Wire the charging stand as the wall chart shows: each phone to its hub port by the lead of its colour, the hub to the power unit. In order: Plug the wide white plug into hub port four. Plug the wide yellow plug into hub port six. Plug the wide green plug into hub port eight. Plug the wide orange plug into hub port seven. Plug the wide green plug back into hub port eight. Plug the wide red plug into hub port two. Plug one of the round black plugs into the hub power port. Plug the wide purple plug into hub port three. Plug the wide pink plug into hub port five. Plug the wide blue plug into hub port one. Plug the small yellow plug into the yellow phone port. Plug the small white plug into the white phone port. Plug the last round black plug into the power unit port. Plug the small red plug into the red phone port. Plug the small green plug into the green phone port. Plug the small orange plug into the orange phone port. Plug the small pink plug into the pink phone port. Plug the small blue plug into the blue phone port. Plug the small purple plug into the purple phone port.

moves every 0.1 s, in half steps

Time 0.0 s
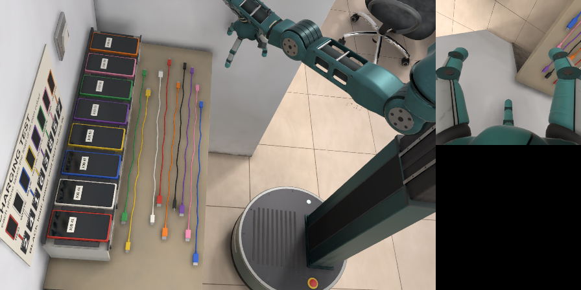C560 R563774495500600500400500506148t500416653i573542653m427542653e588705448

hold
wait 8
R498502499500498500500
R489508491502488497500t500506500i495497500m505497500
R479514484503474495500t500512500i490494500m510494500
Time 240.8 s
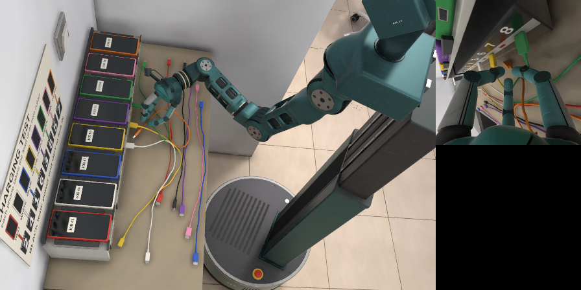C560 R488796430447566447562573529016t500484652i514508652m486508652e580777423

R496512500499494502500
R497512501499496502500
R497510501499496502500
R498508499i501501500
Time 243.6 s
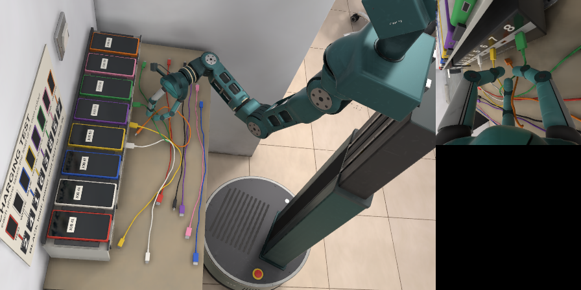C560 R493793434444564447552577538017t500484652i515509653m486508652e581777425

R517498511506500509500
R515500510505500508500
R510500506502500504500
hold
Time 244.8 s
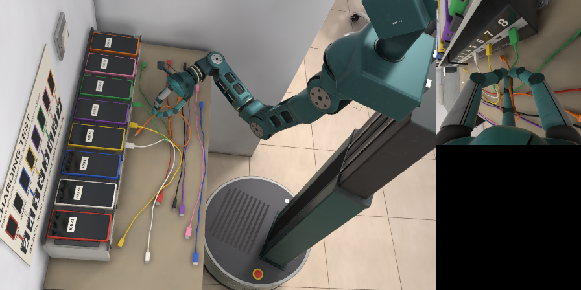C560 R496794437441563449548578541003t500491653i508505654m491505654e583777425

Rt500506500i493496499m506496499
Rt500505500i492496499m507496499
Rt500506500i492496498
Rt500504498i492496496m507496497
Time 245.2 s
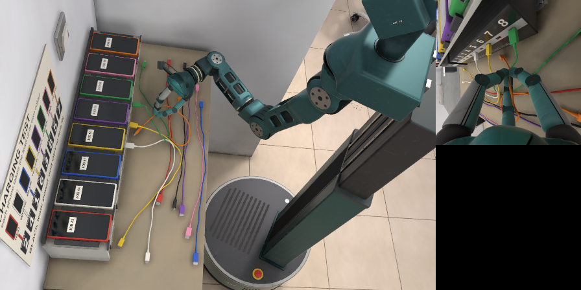C560 R496794437441563449548578541000t500493655i508504656m492505656e583777425

Rt500509496i487492493m512493493
Rt500511494i484491490m515491491
hold
Rt500510495
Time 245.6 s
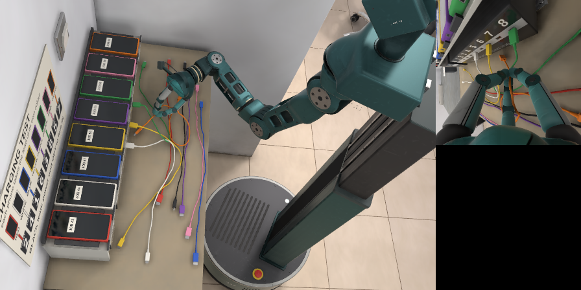C560 R496794437441563449548578541000t500495654i507504655m493504655e583777425

hold
hold
R508498505499502502500
R517496514498504503500
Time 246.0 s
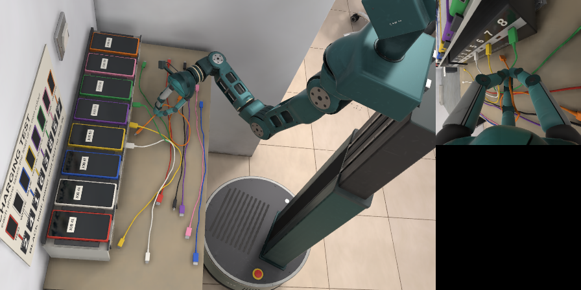C560 R497794438440562450548578540000t500495654i507504655m493504655e583777425

R526494519498504503500
R528494520498504503500
R524490518497506505500
R522484514496510507500
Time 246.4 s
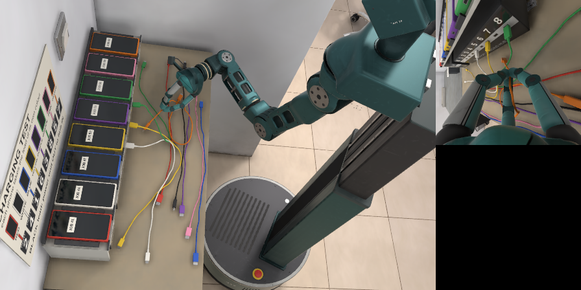C560 R502792442436559451547581536000t500495654i507504655m493504655e586778424

R518478512495514508500
R518478512495514508500
R518476509496516507500
R515472507496520507500
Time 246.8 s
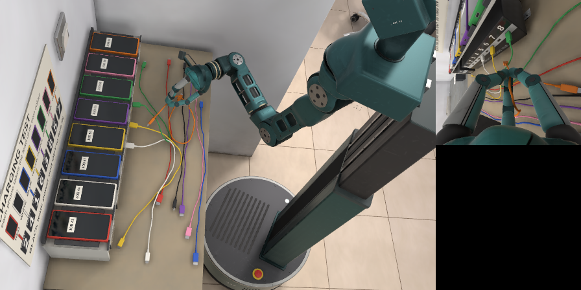C560 R506786445427554457546584528000t500495654i507504655m493504655e591780420

R510470506496522507500
R508470505497522508500
R509470504497522508500
R509470504497522508500
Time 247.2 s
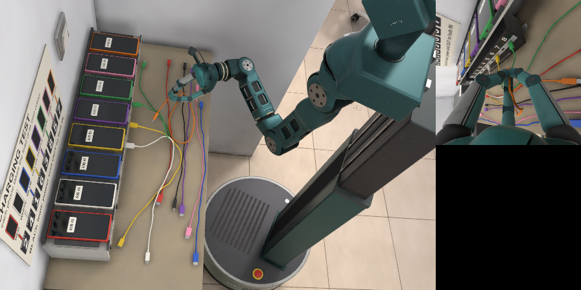C560 R508780446419549468545587518000t500495654i507504655m493504655e596782413

R507478504497516505500
hold
R500500500499500502500
R500500500
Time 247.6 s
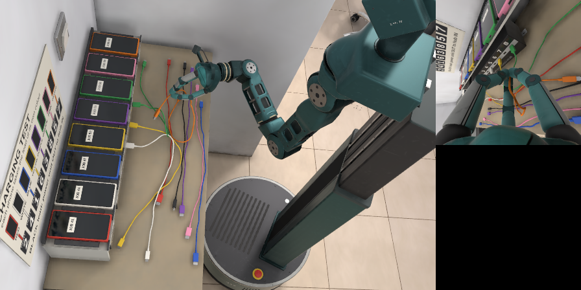C560 R508778446416547472544588515000t500495654i507504655m493504655e598782411

hold
hold
hold
hold
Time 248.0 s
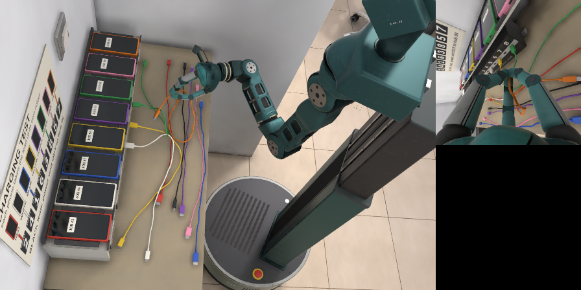C560 R508778446416547472544588515000t500495654i507504655m493504655e598782411

hold
hold
R500500500
R501494503499502502500
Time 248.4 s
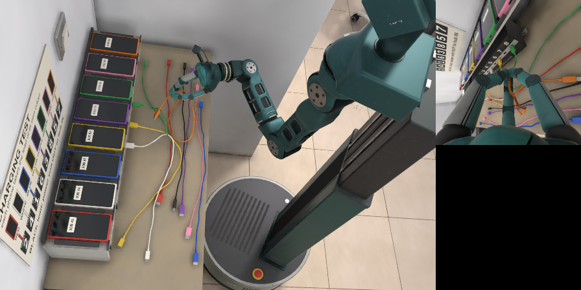C560 R508778446416547472544588515000t500495654i507504655m493504655e598782411

R505472510497508508500
R511460519499512513500
R510474528510510514500
R507494533520508510500
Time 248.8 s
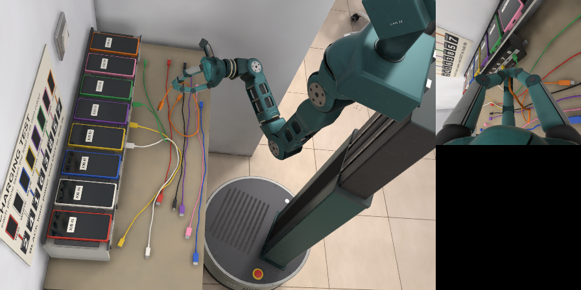C560 R510772451411540479538591516000t500495654i507504655m493504655e599782410

R504504534525506506500
R504506534526506507500
R504506534526506507500
R503508533526506507500
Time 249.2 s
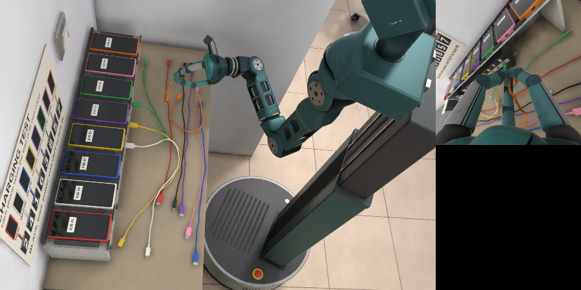C560 R511773459408538491534589531000t500495654i507504655m493504655e598782412

R502518530530502505500
R503526525535498501500
R503530525536498499500
R503532525534498498500
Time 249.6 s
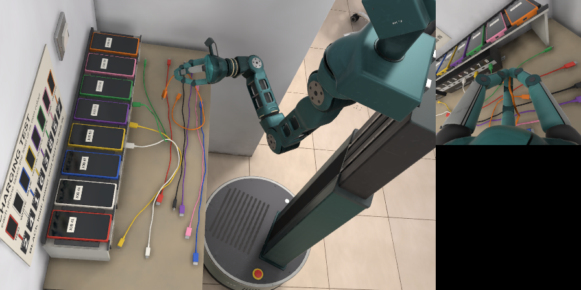C560 R511779465407538500532579553000t500495654i507504655m493504655e597781414

R503532525536498499500
R502530523532498499500
R503526514518498497500
R501522506
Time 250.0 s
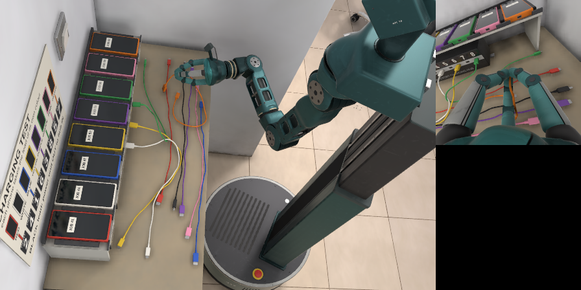C560 R512785469408538506532568566000t500495654i507504655m493504655e597781417

R502522501499500497500
R502522501
R503522502499500497500
R502522504500500496500
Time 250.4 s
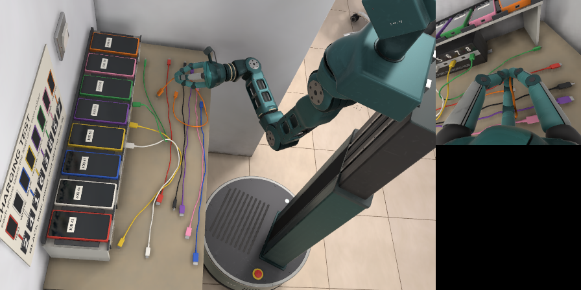C560 R512789469408539506533567566000t500495654i507504655m493504655e597781417

R502522504
R502520501500500496500
R502520501499502490500
R502520501499502487500
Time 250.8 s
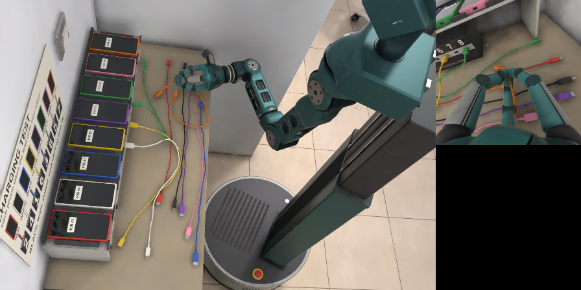C560 R513794470410544506537566566000t500495654i507504655m493504655e597781417

R502520501498500484500
R502522501498500484500
R502520501499500483500
R502518501500500486500
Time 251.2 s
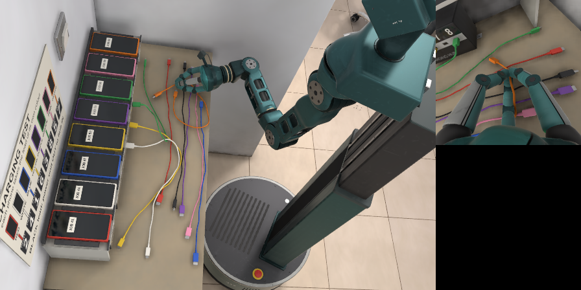C560 R513799470416554506544561565000t500495654i507504655m493504655e596781418

hold
hold
R501500498
hold
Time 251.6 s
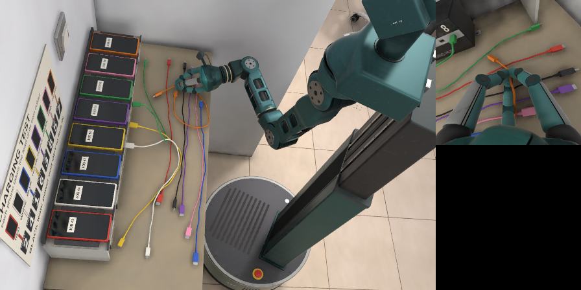C560 R513800470417556506545561565000t500495654i507504655m493504655e596781418

hold
hold
hold
R492502497496500500500
